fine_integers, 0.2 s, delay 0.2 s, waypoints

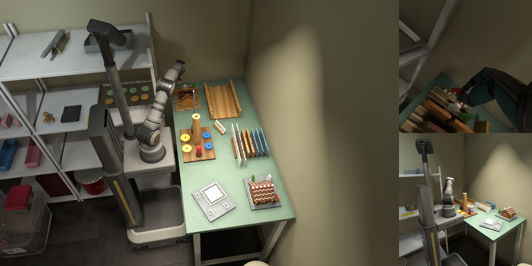R 277 556 989, -2 1 -100, 11 99 1, 0, tips 12 31 104, 13 47 106, 6 37 56. Base. Camera 176 -985 2243, 10 64 -77, 99 -17 -1
27733,55625,98924,-1643,-31155,-111,0,1247,3116,10448,1337,4748,10571,560,3683,5552,0,0,0

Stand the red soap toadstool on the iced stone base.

34231,48983,107363,-8122,-29469,88,58,1334,3745,10251,1438,4063,10355,555,3678,5531,4,0,0
